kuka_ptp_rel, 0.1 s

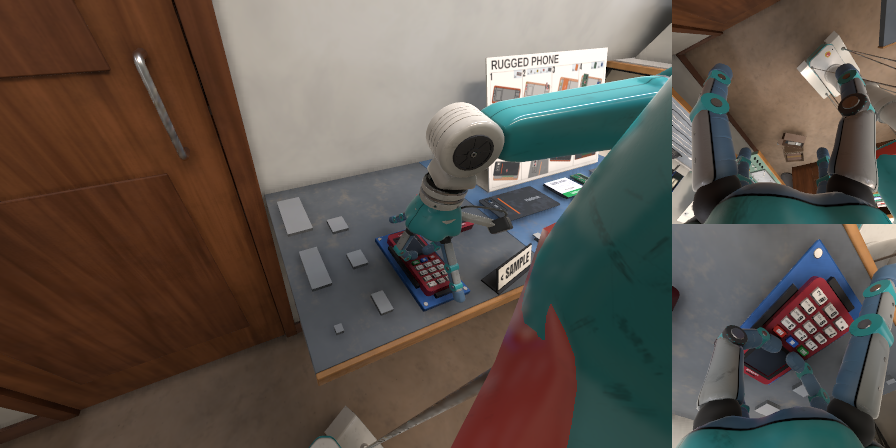R joints -7 60 -33 125 43 -80 -22, 227 -362 825, 0 0 -100, 40 91 0, 12, tips 0 -13 111, 96 0 109, 0 13 111, -93 0 112. L joints 85 54 -58 99 -81 104 -25, 452 199 1199, 0 0 -100, 0 -100 0, 126, tips 0 73 123, 73 0 123, 0 -73 123, -73 0 123. Torso joints 564. Base. Head -45 43. Camera 135 -59 1164, 52 -52 -68, -71 -71 0

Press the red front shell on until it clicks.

R: PTP_REL {A1 -2.22, A2 -2.82, A3 3.17, A4 0.04, A5 -1.63, A6 -1.42, A7 -2.73}
R: GRIP(12.1)
L: PTP_REL {A1 -0.06, A2 0.00, A3 -0.02, A4 0.06, A5 -0.05, A6 -0.05, A7 0.02}
